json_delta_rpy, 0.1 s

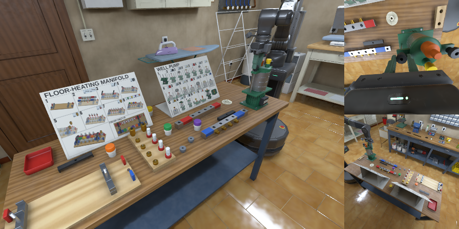R 708 76 1038, 0 0 -100, -98 21 0, 29. Base. Camera 1655 383 1297, -59 -61 -52, -70 71 -4

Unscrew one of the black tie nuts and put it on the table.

{"arm": {"position": {"x": -0.3, "y": -0.4, "z": 0.0}, "rotation": {"roll": -0.1, "pitch": 0.3, "yaw": 0.0}, "grip": 0.00}}
